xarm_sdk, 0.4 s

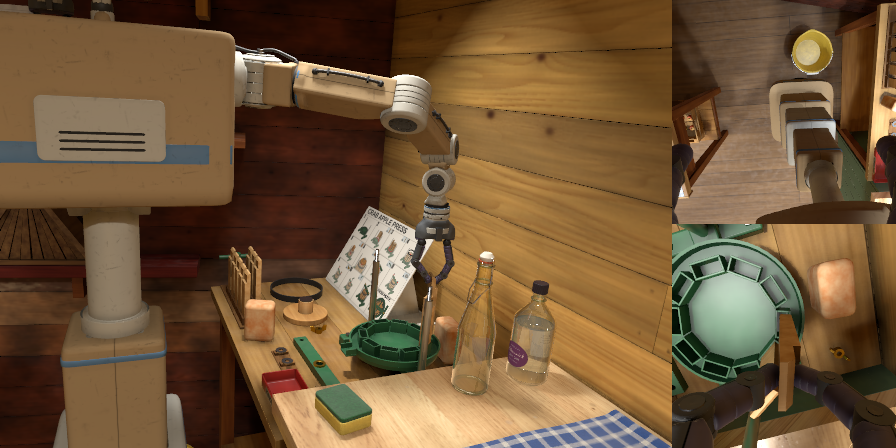R -11 -704 1040, -2 -3 -100, -28 -96 3, 4, tips 0 -9 145, 0 11 146. L 390 122 1493, 0 0 -100, 0 -100 0, 126, tips 0 75 146, 0 -74 147. Base. Camera -1060 -61 1476, 91 -34 -25, -33 -94 6
right.set_servo_cartesian([-10.9, -703.8, 1039.6, 178.2, 0.6, -16.5])
right.set_gripper_position(25)
right.move_thumb(0.0, -9.0, 144.8)
right.move_index(0.0, 11.3, 145.6)
left.set_servo_cartesian([390.5, 122.4, 1493.3, -179.9, 0.1, 0.0])
left.set_gripper_position(850)
left.move_thumb(0.0, 74.6, 146.0)
left.move_index(0.0, -74.1, 146.5)
base.move(0.0, 0.0, 0.0)

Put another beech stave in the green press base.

right.set_servo_cartesian([-10.9, -704.0, 1034.0, 178.2, 0.6, -16.4])
right.set_gripper_position(0)
right.move_thumb(0.0, 9.8, 134.9)
right.move_index(0.0, -16.7, 129.7)
left.set_servo_cartesian([390.2, 122.7, 1493.3, -180.0, 0.0, 0.0])
base.move(0.0, -0.1, 0.0)
